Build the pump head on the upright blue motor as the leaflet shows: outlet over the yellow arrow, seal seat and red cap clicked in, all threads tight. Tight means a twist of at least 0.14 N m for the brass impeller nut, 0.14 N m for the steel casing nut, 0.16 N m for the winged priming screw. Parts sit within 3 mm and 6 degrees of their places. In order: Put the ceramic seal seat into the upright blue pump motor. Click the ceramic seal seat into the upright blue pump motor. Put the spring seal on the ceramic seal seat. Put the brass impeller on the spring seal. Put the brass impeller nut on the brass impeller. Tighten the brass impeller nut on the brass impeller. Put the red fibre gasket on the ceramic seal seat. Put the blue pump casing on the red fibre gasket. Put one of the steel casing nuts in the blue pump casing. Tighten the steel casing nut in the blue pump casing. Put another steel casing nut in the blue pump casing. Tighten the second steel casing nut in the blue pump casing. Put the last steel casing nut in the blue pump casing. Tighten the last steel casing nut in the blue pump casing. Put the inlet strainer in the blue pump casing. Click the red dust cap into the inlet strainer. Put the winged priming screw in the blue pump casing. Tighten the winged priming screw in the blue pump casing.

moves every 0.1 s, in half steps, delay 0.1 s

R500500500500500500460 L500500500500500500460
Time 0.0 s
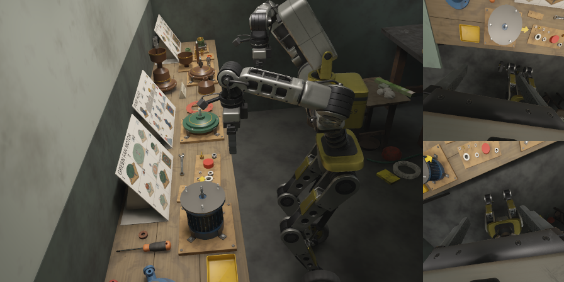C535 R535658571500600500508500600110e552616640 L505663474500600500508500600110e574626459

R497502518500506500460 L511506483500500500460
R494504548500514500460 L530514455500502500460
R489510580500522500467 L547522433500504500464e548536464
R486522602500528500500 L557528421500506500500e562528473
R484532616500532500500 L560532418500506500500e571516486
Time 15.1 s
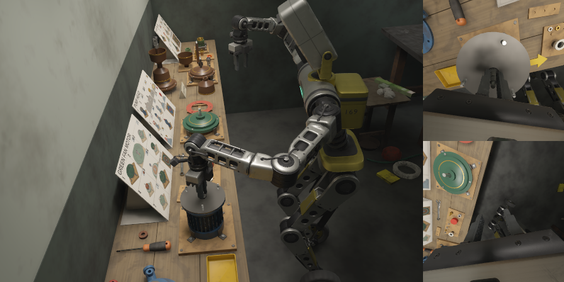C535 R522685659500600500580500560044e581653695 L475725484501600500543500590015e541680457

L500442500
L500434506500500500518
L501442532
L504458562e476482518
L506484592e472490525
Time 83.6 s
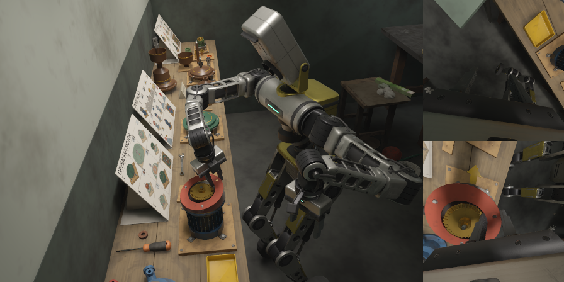C535 R489718492519597513582477552029e474667557 L549697416500600500437500578070e613674428

R500500500500500500510
R500500500500500500507
hold
hold
hold
hold
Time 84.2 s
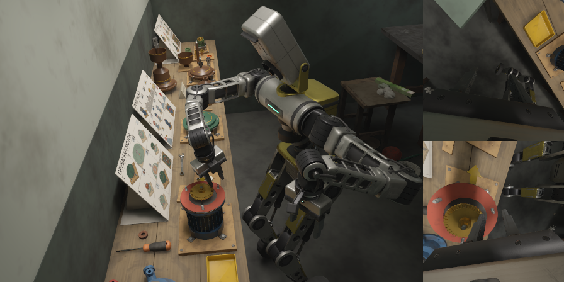C535 R489718492519597513582477552036e474667557 L549697416500600500437500578070e613674428

hold
R500474500
R499450502499500502507
R490440512496504505500
R479446527493510510500
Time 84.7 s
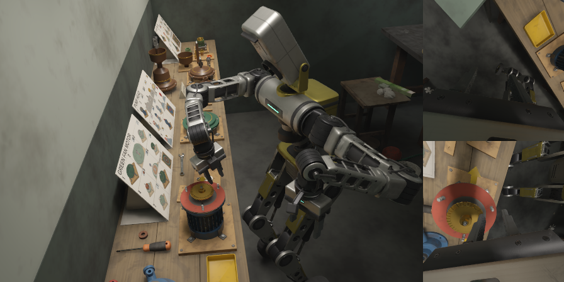C535 R489713492519597512582478552041e474664557 L549697416500600500437500578070e613674428

R463452547492512514500
R452462563491514516500
R451474567491512516500
R455484560493510515500
R465490548495508511500
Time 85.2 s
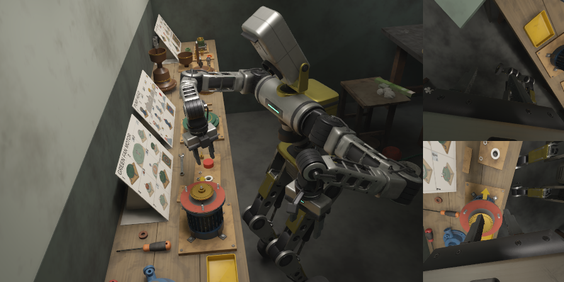C535 R479701505507600503589493544043e467657574 L549697416500600500437500578070e613674428

R473494536495508509500
R484496520
hold
hold
hold
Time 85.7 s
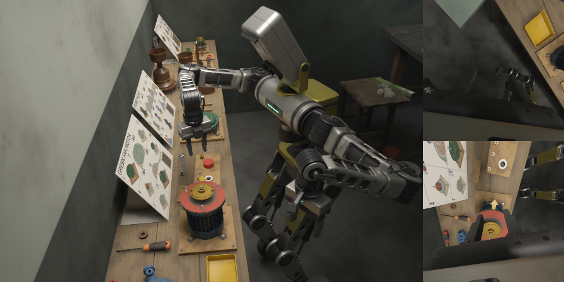C535 R473700513500600499592500540043e465656584 L549697416500600500437500578070e613674428

B500500499
B500500492
B499500479
R499500502 B499500464
R499500504 L498500501 B498500450
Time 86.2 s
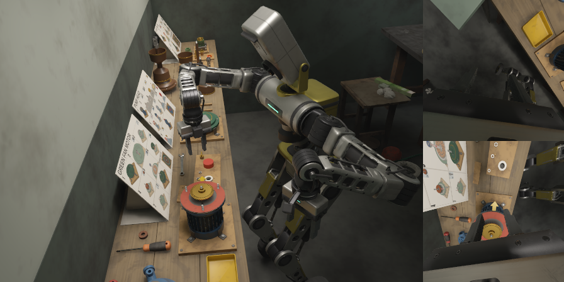C535 R472700515500600500593500537043e466656587 L546697417500600500440500580070e610674427

B498500439
L498500501 B497500432
B497500428
B498500428
B498500431
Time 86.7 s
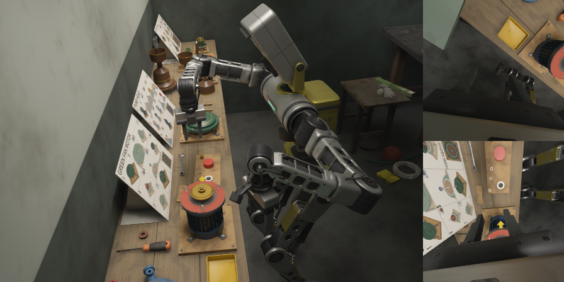C535 R467700539500600500599500515043e478656610 L517697426500600500459500591070e582674422

B498500437
B498500446
B498501459
L501500498 B499500473
R501500498 B500500488
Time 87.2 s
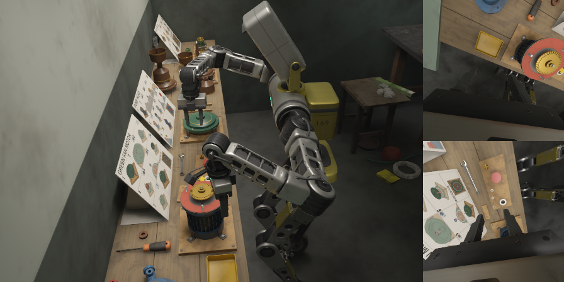C535 R468700562500600499600500494043e494656629 L492697441500600500480500598070e554674423

R501500498 L502500499
hold
hold
hold
hold
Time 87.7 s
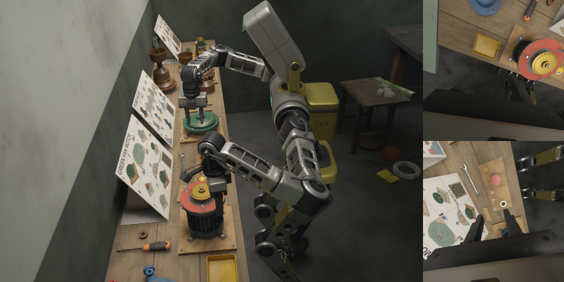C535 R469700564500600500600500492043e496656630 L490697443500600500482500598070e552674423

hold
R508500528500502500500 L477508485499498502500
R519502562 L450518471499494504500
R526502589500504500500 L429536460498492506500
R531504605500506500500 L416550452498492508500
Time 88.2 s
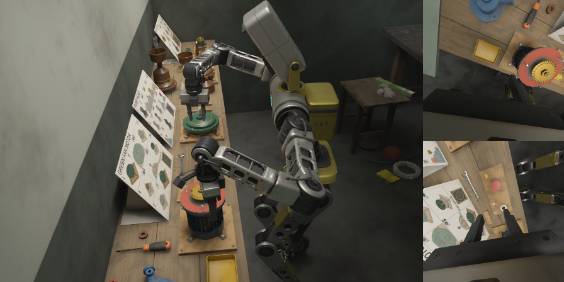C535 R471700573500600500600500490043e498656637 L483700439498600500479500598070e550673423

R535504613501506498500 L410562446498492508500
R536504617501506498500 L408566445498490508500
R535502619501506498500 L408570445497490510500
R535502619501506498500 L410572446497490510500
R535502619502506499500e593514574 L412574446495490509500
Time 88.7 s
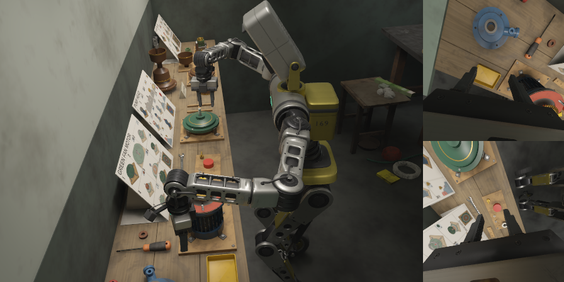C535 R480701603500600499599500484043e514661662 L459717425492600498471500596070e537672425

R533504619502506501500 L415576449495490509500
R533502619500506500500 L424574454495490509500
R535504619501506498500 L437568460495492509500e436516531
R536502617501506498500 L454560472496494507500e450514527
R535502615502506499500 L470548483498494506500
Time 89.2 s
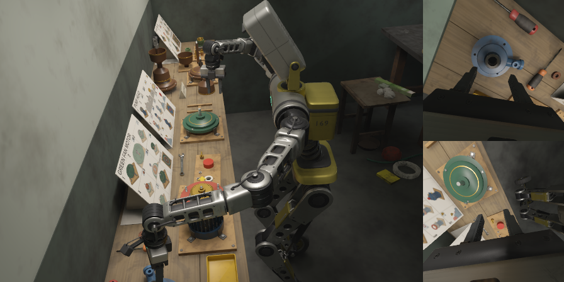C535 R490702635500600499598500479043e541666679 L440736413486599494463500593070e519675433

R531502605502504501500 L484528491
R528504594500504500500
R523502576
R516502557502504499500 L500500500
R507500531
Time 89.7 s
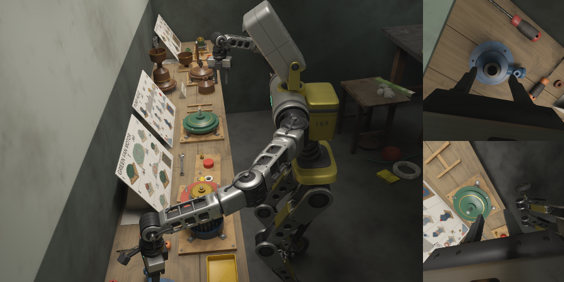C535 R497702660500600499597500475043e561671683 L437741411484599493461500592070e514677436

R503500511
R500500500500500500500
R501500498
L500504500
L501522498
L501542496
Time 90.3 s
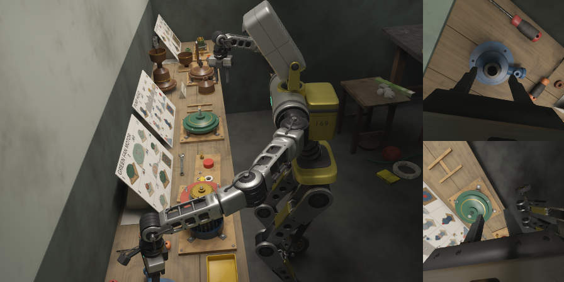C535 R498702662500600500597500474043e563672683 L437742411484598493461500592070e514677436

L501548498
L500546500
L500540500
L500534500
L500522500
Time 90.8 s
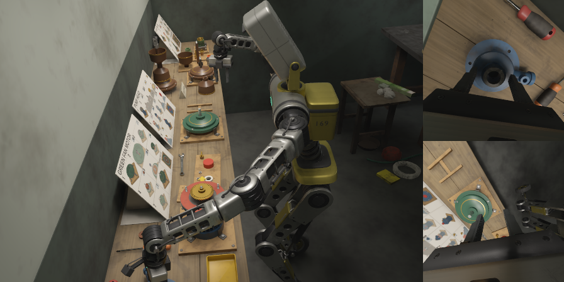C535 R498702662500600500597500474043e563672683 L437753410484599493461500592070e512682438

L500512500
L500506500
hold
hold
L500502500500500500460
L500502500500500500460
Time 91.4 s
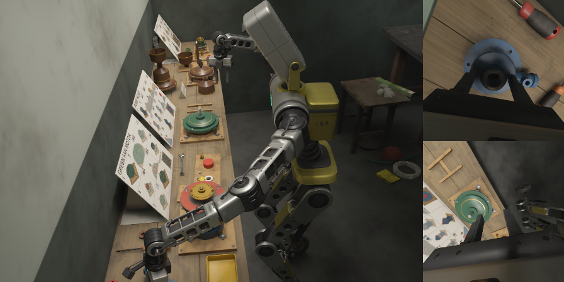C535 R498702662500600500597500474043e563672683 L437756411484598493461500592070e512684438

L500502500500500500460
L500502500500500500490
L500502500500500500490
L500502500500500500490
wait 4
L500488500
L500468500
L501434502500504500500
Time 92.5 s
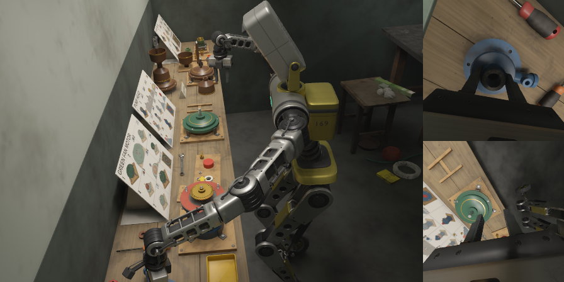C535 R498702662500600500597500474043e563672683 L437756411485599493461500592052e512683438

L500400506499506502500
L504376516501508504500e528450475
L508380523501508504500e534452479
L514390531501510502500e531464480
L518400539501510502500e532470483
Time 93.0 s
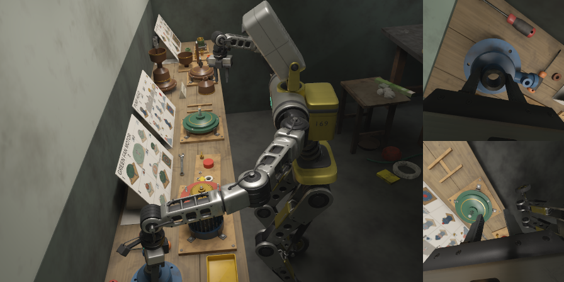C535 R498702662500600500597500474043e563672683 L439733414485599493467501594052e517674434

L521404548501508502500
L525406557501508502500
L529414565501510502500
L532420568503510503500
L535430573501510502500
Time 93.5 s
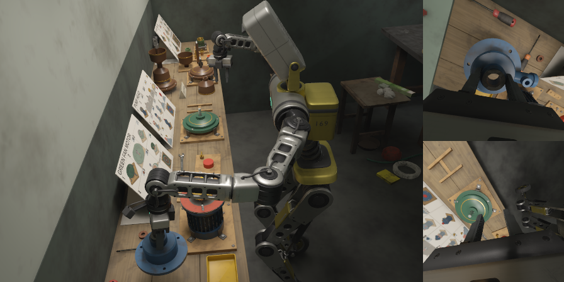C535 R498702662500600500597500474043e563672683 L446712427484599495475501597052e525669430

L537436578501510502500
L538442582501510502500
L539448585501510502500
L541454587501510502500
L543460588502508501500
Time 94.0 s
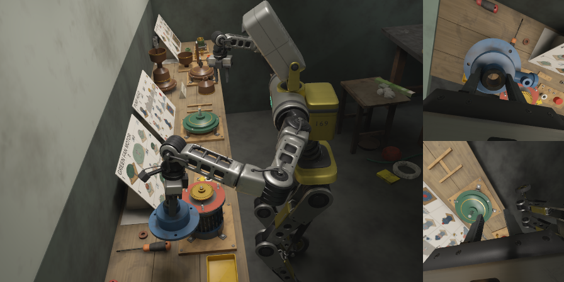C535 R498702662500600500597500474043e563672683 L456700447484599496483501599052e530668428

L543464588502508501500
L544470590501510502500e498490501
L544478590501510502500e495488503
L543486588502510501500e490484505
L536494575502508501500
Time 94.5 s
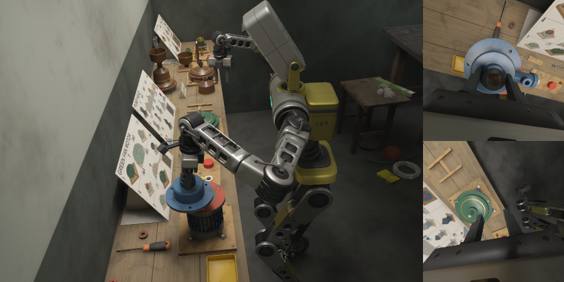C535 R498702662500600500597500474043e563672683 L467696470483599498491501600052e530666428

L526498558502506501500
L516498532502504501500
hold
hold
hold
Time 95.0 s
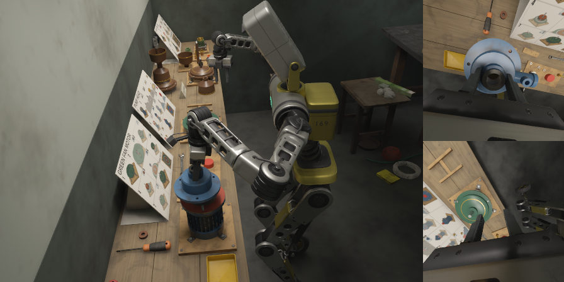C535 R498702662500600500597500474043e563672683 L472697480483599499495500600052e527665429

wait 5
L503486503
hold
hold
hold
L513494519
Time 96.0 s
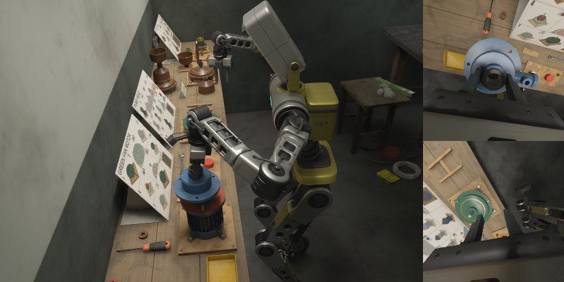C535 R498702662500600500597500474043e563672683 L472697480483599499495500600052e527664429

L522500532501500498500
L519512527
L510520509
L504522499
L502516501
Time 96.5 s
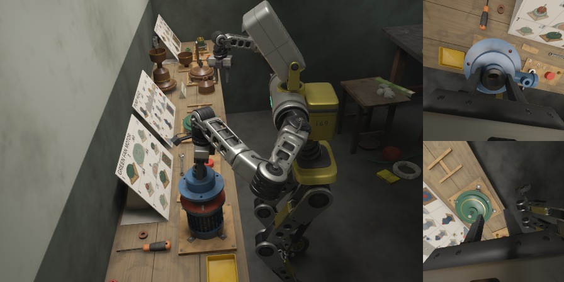C535 R498702662500600500597500474043e563672683 L475702484484599499495500600052e527665430

L501506502
L501498502
L502494501
hold
hold
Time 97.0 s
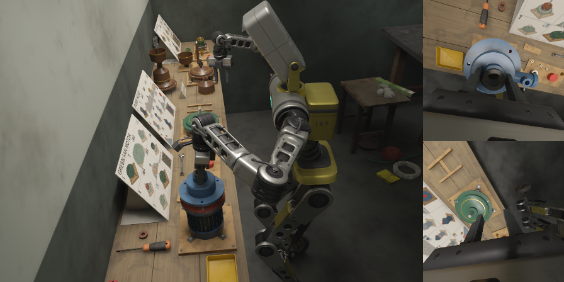C535 R498702662500600500597500474043e563672683 L475706484484599499495500600052e527667429

hold
L502490501
L502494501
L501498502
L503500503
L503502503
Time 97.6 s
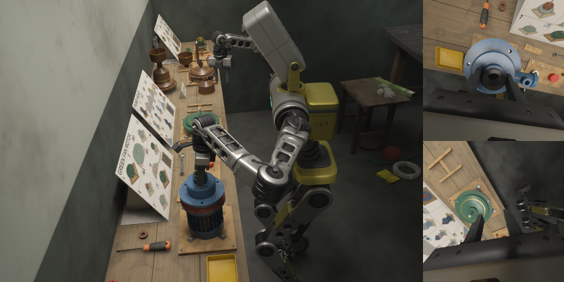C535 R498702662500600500597500474043e563672683 L475707484484599499495500600052e527667429

L501506502
L501502502
L501500502
L503500503
L501500502
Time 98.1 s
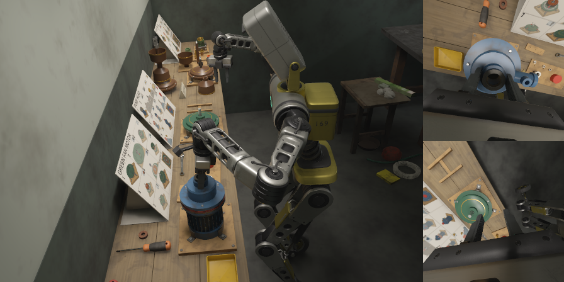C535 R498702662500600500597500474043e563672683 L475711484484599498495501600052e527668429

L501500502
hold
hold
hold
L502488501
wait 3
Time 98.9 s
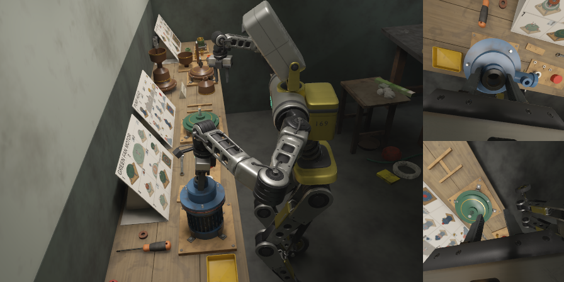C535 R498702662500600500597500474043e563672683 L475712484484599499495500600052e528668429

L501500502500500500514
hold
L504504501
hold
L502504501
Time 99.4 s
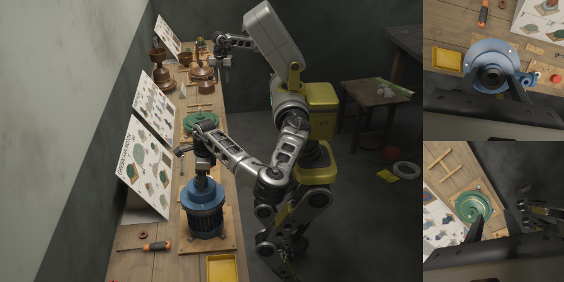C535 R498702662500600500597500474043e563672683 L475712484484599499495500600066e528668429

hold
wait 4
L501502498
hold
hold
L501486498
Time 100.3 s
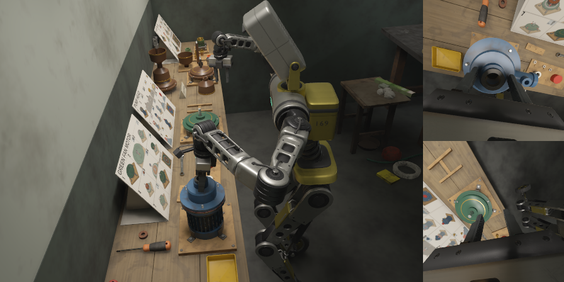C535 R498702662500600500597500474043e563672683 L475712484484599499495500600066e528668429

L501470498
L498454499
L498446506500498500460
L495446530500492500460
L493458558499486498471
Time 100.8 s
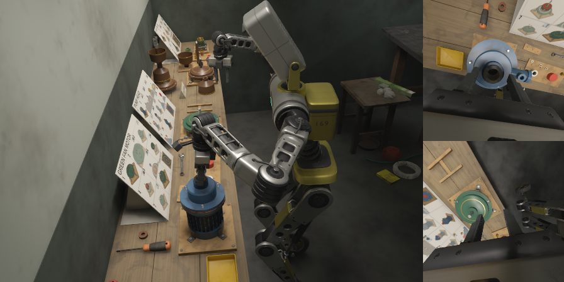C535 R498702662500600500597500474043e563672683 L475704484484599499494500600048e527666429

L490488591499482496500
L488518611502480494500e410470569
L487542619502480494500e412478576
L486552617502478494500
L487560613502478494500
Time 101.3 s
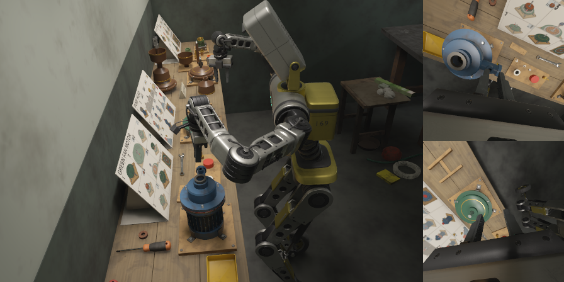C535 R498702662500600500597500474043e563672683 L472703508489599497478501598019e506659444

L488564611504478495500
L489570607503480497500
L487576605503480497500
L486582602503478497500e457530596
L488586597505478497500
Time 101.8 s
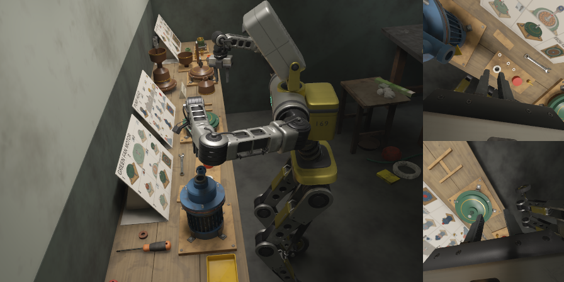C535 R498702662500600500597500474043e563672683 L469720537494600496460501591019e488664469

L490590591505478497500
L490596583506478495500
L492596569503480497500
L493592552503484497500
L495580532504486499500
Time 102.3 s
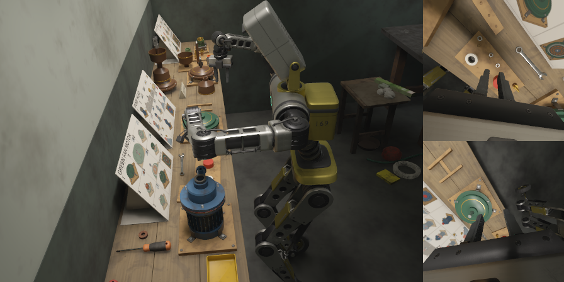C535 R498702662500600500597500474043e563672683 L467744561499600498442502581019e482677492

L495564515504490499500
L497536503502494501500e502516509
hold
L500500500
hold
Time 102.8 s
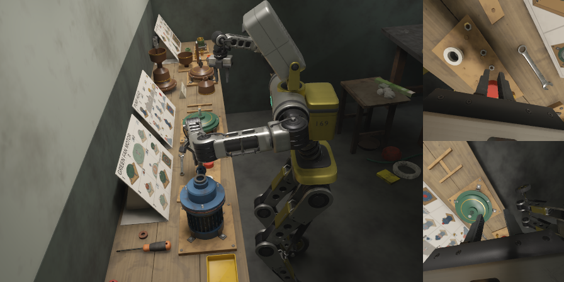C535 R498702662500600500597500474043e563672683 L466758565500600499436501576019e482684498

hold
hold
L505520497500504500500
L509540497
L507544496500504500500
